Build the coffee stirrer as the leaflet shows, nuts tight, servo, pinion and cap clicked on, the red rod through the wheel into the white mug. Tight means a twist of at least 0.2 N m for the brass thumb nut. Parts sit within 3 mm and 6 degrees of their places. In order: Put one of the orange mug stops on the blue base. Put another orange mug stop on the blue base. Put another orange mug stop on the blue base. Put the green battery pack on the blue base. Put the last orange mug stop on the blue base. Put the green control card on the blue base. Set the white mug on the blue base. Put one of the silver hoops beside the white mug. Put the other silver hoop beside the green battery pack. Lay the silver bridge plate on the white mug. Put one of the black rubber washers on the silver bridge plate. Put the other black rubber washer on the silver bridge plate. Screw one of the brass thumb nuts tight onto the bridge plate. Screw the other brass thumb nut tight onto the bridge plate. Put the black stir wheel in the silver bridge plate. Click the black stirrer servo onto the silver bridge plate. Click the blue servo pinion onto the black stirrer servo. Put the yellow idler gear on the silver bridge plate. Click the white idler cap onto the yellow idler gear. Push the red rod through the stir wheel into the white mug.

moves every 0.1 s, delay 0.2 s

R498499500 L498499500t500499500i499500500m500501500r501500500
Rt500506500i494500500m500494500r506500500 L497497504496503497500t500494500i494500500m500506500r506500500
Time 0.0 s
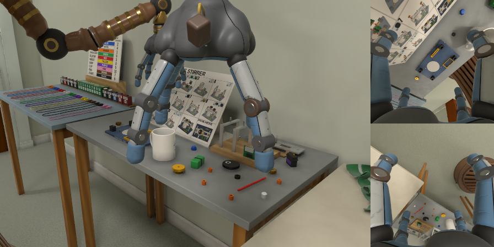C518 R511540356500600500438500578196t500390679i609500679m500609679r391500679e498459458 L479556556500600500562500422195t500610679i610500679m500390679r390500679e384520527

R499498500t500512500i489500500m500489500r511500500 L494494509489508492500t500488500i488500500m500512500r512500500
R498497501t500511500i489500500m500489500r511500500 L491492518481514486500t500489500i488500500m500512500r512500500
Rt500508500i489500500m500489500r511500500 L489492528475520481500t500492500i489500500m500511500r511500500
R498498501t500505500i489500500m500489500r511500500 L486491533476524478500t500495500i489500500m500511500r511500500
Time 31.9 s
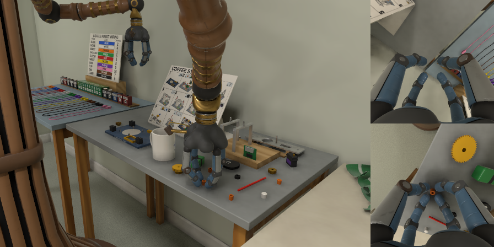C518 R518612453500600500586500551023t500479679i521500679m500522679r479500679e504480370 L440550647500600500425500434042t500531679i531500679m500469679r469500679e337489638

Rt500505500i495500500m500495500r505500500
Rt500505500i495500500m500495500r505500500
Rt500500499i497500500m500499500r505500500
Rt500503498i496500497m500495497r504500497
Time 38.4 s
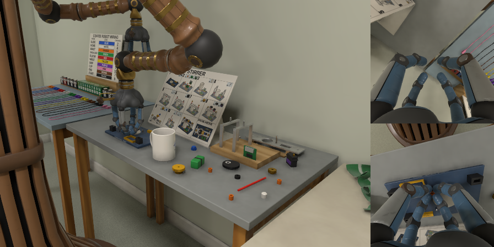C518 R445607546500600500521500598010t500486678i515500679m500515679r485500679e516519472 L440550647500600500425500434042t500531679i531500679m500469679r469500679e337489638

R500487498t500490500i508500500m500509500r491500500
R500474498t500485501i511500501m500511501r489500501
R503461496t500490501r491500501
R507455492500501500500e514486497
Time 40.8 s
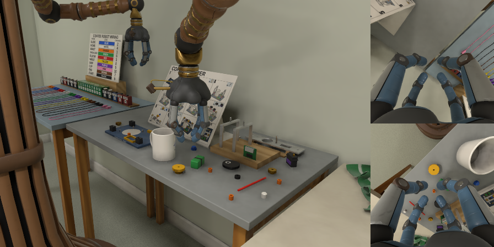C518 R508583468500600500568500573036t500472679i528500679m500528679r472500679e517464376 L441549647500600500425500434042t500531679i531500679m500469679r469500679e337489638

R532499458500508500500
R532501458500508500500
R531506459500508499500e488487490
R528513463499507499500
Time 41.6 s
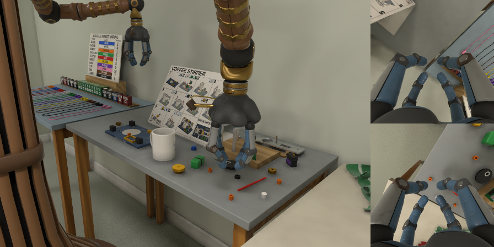C518 R535590434500600500583500556036t500472679i528500679m500528679r472500679e503452362 L441549647500600500425500434042t500531679i531500679m500469679r469500679e337489638

R497513500
hold
hold
R499499500
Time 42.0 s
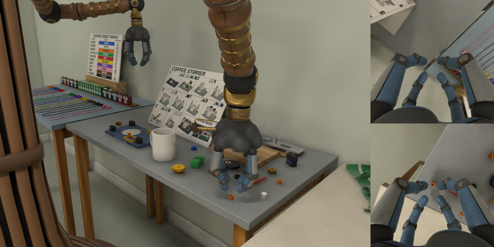C518 R536603433500600500584500555036t500472679i528500679m500528679r472500679e503462363 L441549647500600500425500434042t500531679i531500679m500469679r469500679e337489638

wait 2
R499499501
hold
R498499501
hold
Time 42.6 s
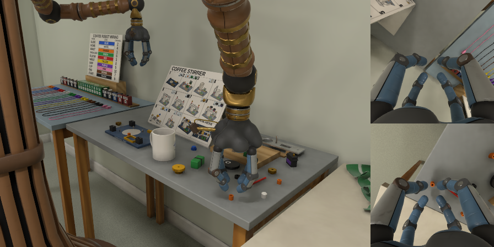C518 R536603433500600500584500555036t500472679i528500679m500528679r472500679e503462363 L441549647500600500425500434042t500531679i531500679m500469679r469500679e337489638

hold
hold
R498507500500501500500t500505500i495500500m500494500r505500500
R497515500e503511505
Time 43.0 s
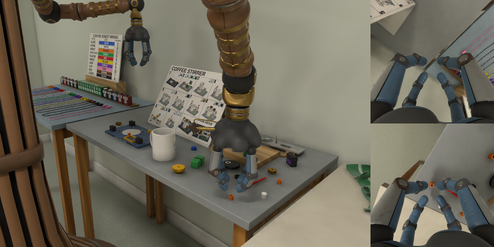C518 R536603433500600500583500555036t500472679i528500679m500528679r472500679e503462363 L441549647500600500425500434042t500531679i531500679m500469679r469500679e337489638

R496516500t500506500i495500500m500494500r505500500
R497513500t500506500i495500500m500494500r505500500
R499512500t500505500i495500500m500494500r505500500
R499511500t500506500i494500500m500494500r505500500
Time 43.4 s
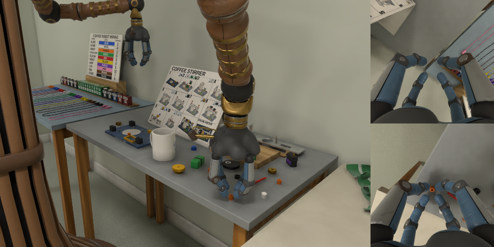C518 R535609433500600500584500554024t500478679i523500679m500522679r477500679e503466364 L441549647500600500425500434042t500531679i531500679m500469679r469500679e337489638

Rt500506500i494500500m500493499r505500500
R498502499t500505500i495500500m500495500r505500500
Rt500502500i494500500m500499500r506500500
Rt500500499i494500499r506500499
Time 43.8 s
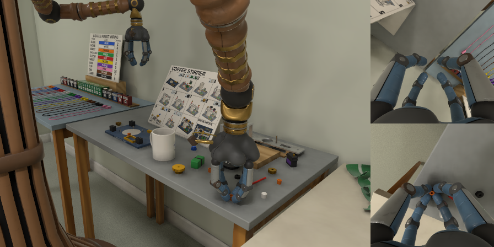C518 R535612433500600500584500554010t500485680i516500679m500515679r483500679e503469365 L440549647500600500425500434042t500531679i531500679m500469679r469500679e337489638

Rt500503499i498500499m500497499r502500499
Rt500507497i493500496m500491496r507500496
Rt500511494i488500492m500485492r513500492
Rt500512493i484500490m500482490r516500490
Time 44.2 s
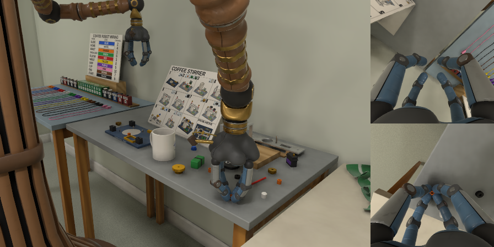C518 R536612433500600500584500554010t500486680i514500680m500515680r485500680e503469365 L441550647500600500425500434042t500531679i531500679m500469679r469500679e337489638

Ri485500491m500483490
Rr515500492
hold
hold
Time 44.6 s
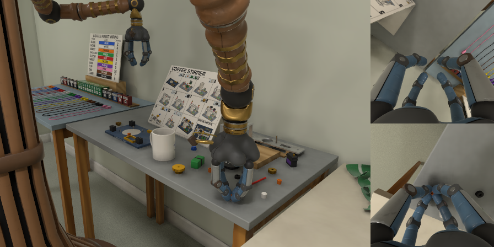C518 R536612433500600500584500554007t500487679i513500679m500514679r486500679e503469365 L441550647500600500425500434042t500531679i531500679m500469679r469500679e337489638

R498490499
R498476499
R499460500
R497452502e502464494
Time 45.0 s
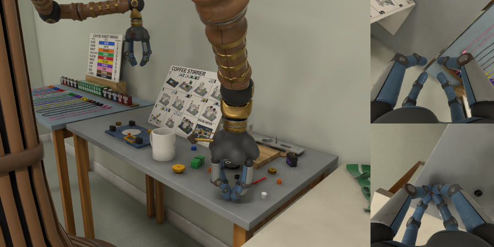C518 R535609433500600500584500554007t500487679i513500679m500514679r486500679e503468365 L441550647500600500425500434042t500531679i531500679m500469679r469500679e337489638

R491452511e504466497
R486457522
R480469532500499500500
R475481540
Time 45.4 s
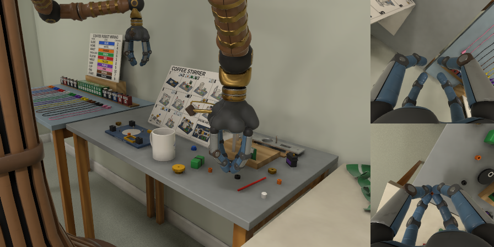C518 R533589436501600500584500554007t500487679i513500679m500514679r486500679e503454361 L441549647500600500425500434042t500531679i531500679m500469679r469500679e337489638

R472490544500498501500
R471496545e523522522
R472499544500499500500e523525524
R472500544500499500500e523529528
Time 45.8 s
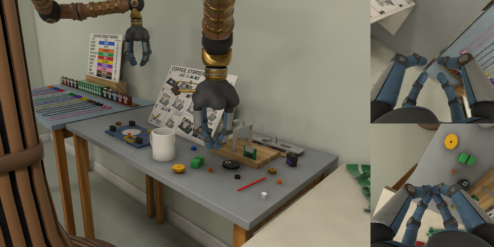C518 R522581454500600500583500556007t500487679i513500679m500514679r486500679e507455365 L441549647500600500425500434042t500531679i531500679m500469679r469500679e337489638

R471500544500498500500
R471500544
R472500544500499500500
R471501545500499500500
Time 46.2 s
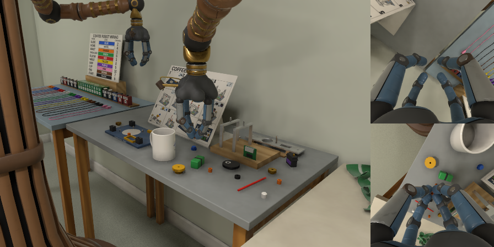C518 R510582474500600500582500558007t500487679i513500679m500514679r486500679e517467377 L441549647500600500425500434042t500531679i531500679m500469679r469500679e337489638

R471501544500498500500e519532545
R472501544e518530548
R472501544501499500500
R471501544501498500500
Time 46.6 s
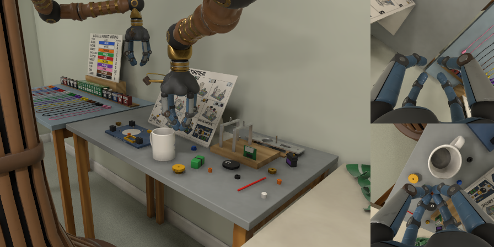C518 R498582493500600499580500559007t500487679i513500679m500514679r486500679e525482395 L441549647500600500425500434042t500531679i531500679m500469679r469500679e337489638

R472500544
R472500543500499500500
R472501543500498500500i486501492m499484491r515499491e501526556
R472501544e499523556
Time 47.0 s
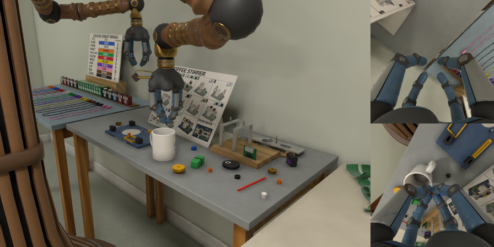C518 R485583513500600500579500561007t500487679i513500679m500514679r486500679e529497417 L441549647500600500425500434042t500531679i531500679m500469679r469500679e337489638

R472500544501499500500e494522555
R472500543501499500500e491521553
R472501543501498499500e488518553
R472503543e486516552
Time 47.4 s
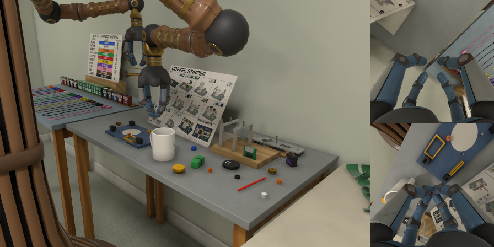C518 R472583533500600499578501563007t500487679i513500679m500514679r486500679e528508442 L441550647500600500425500434042t500531679i531500679m500469679r469500679e337489638

R473509542501499500500e484514548
R476517538501499500500e482514541
R484529526e484513525
R492539513502499500500e487512509
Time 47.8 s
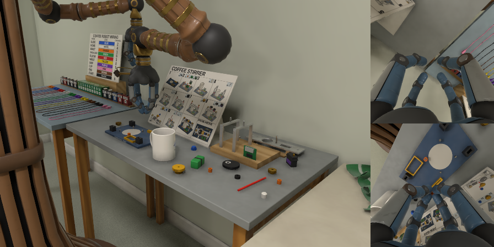C518 R460586552500600498577501564007t500487679i513500679m500514679r486500679e521515466 L440550647500600500425500434042t500531679i531500679m500469679r469500679e337489638

R498536504e491509500
R500527499e494506497
R501514498
hold
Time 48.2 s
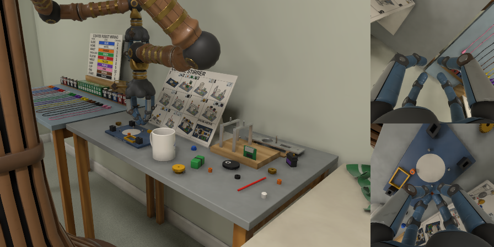C518 R456601558500600499576501565007t500487679i513500679m500514679r486500679e514521473 L440550647500600500425500434042t500531679i531500679m500469679r469500679e337489638

hold
hold
hold
hold
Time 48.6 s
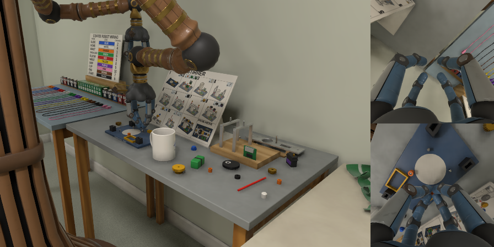C518 R456604558500600500576500565007t500487679i513500679m500514679r486500679e514521472 L440550647500600500425500434042t500531679i531500679m500469679r469500679e337489638

R500500498
R501500497
hold
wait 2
R499500499
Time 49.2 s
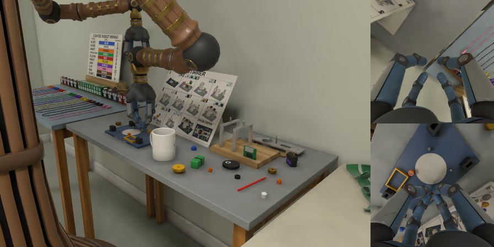C518 R457604558500600500576500565007t500487679i513500679m500514679r486500679e514521472 L440550647500600500425500434042t500531679i531500679m500469679r469500679e337489638

R499503499
R499505499
R500505498
R500504498
R500504499
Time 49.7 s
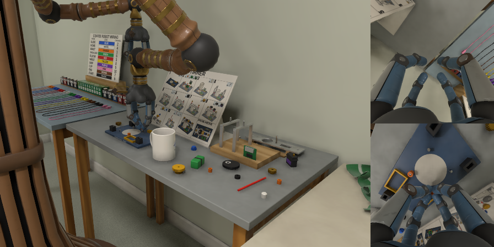C518 R456605558500600500576500565007t500487679i513500679m500514679r486500679e513522472 L440550647500600500425500434042t500531679i531500679m500469679r469500679e337489638

R500505499
R500505499
R499504499
hold
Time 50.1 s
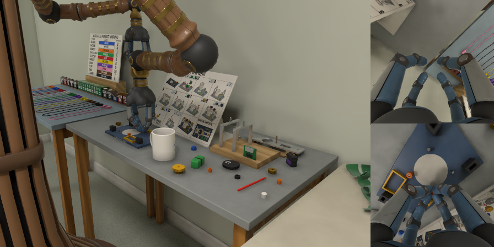C518 R457608558500600500576500565007t500487679i513500679m500514679r486500679e513522472 L440550647500600500425500434042t500531679i531500679m500469679r469500679e337489638

R500501498
hold
hold
R499499499t500508496i489500494m500486492r512500493
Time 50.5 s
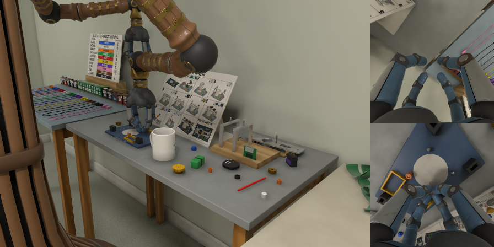C518 R457609558500600500576500565007t500487679i513501679m500514679r486500679e512523471 L440550647500600500425500434042t500531679i531500679m500469679r469500679e337489638

Rt500503499i496500498m500495498r505500498
Rt500499500i501500500m500501500r499500500
Ri501500500m500501500
Rt500498499i502500499m500501499r499500499
R500497499t500498499i502500499m500502499r498500499
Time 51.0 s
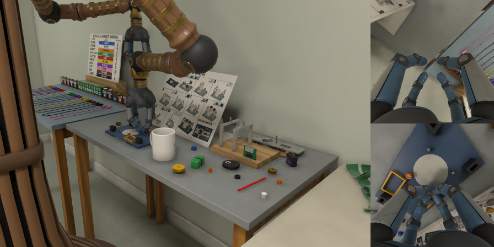C518 R457608558500600500576500565009t500486680i514501679m500515680r485500680e512523471 L440550647500600500425500434042t500531679i531500679m500469679r469500679e337489638

R500486499t500495500i505500500m500505500r495500500
R501472498t500490501i510500501m500511500r490500500e508492502
R504460495500501500500t500489500i512500501m500511500r490500500e513488500
R509454491500502500500e514487495
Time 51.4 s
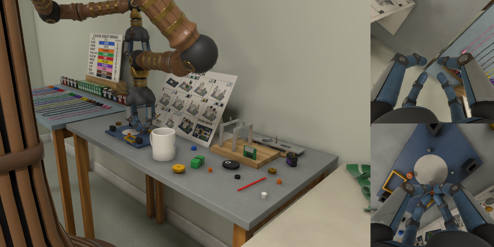C518 R456606558500600500576500565015t500483679i516501678m499518679r482500679e513522471 L440550647500600500425500434042t500531679i531500679m500469679r469500679e337489638

R521461481500506500500e515488480
R531473471499509501500e516489464
R538485464499511501500e514489455
R541493462499512500500e510489451
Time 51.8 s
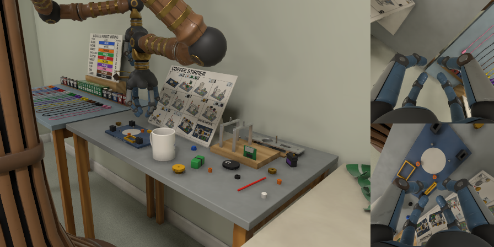C518 R461588554500600501579499561036t500472679i528501679m499528679r472500679e519517467 L440550647500600500425500434042t500531679i531500679m500469679r469500679e337489638

R542496462499512499500e507489450
R541497463499512500500e505488451
R541497463499512500500e502487451
R540497462499512500500e499487452
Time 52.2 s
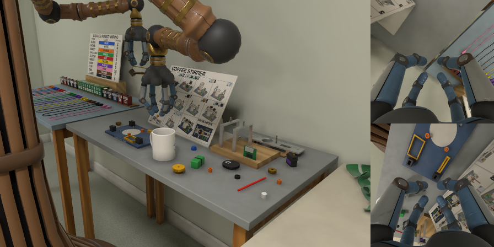C518 R479584538500600501588500547037t500472679i528501679m499529679r472500679e524512444 L440549647500600500425500434042t500531679i531500679m500469679r469500679e337489638

R540497463499512500500e497486454
R540497463499512500500e495486457
R541497463500512499500e493485459
R540497463500511499500
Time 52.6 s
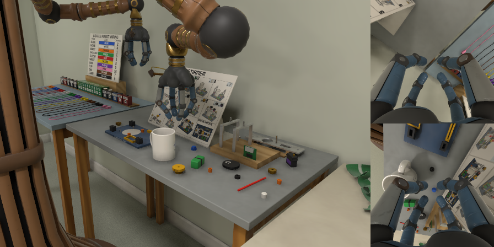C518 R497582522500600500596500529037t500472679i528501679m499529679r472500679e524506421 L440550647500600500425500434042t500531679i531500679m500469679r469500679e337489638

R540496463499511500500
R540496463499512500500
R540497463500512500500e489487470
R540497463500512500500e490486473
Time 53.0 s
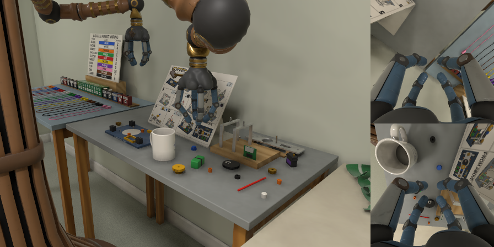C518 R516581506500600500599500512037t500472679i528501679m499529679r472500679e520500402 L441549647500600500425500434042t500531679i531500679m500469679r469500679e337489638

R540496463500512499500e490488477
R540496464500512499500e490490480
R540497464500512500500e491491483
R540497463499511500500e492492486
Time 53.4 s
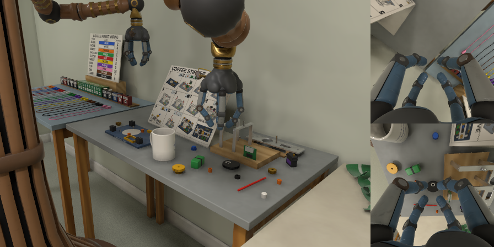C518 R534580490500600500600500493037t500472679i528501679m499529679r472500679e514494389 L441549647500600500425500434042t500531679i531500679m500469679r469500679e337489638

R539497463499511499500e493492488
R539498464500512499500e494493490
R539502464500512499500e496496493
R538507465500511499500e498499497
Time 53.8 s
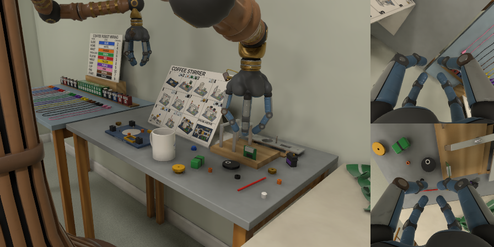C518 R553579474499600500597501475037t500472679i528501679m499529679r472500679e510490381 L441549647500600500425500434042t500531679i531500679m500469679r469500679e337489638

R534518469500510499500
R528529474500509499500
R516541484499505499500
R505547494e500520515
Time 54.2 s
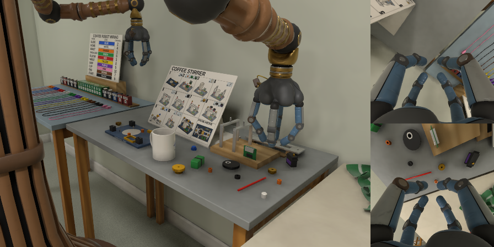C518 R570583459499600500591501459037t500472679i528501679m499529679r472500679e508490379 L441549647500600500425500434042t500531679i531500679m500469679r469500679e337489638

R499541500e500517513
R497529501e500513510
R498514501
R498503501
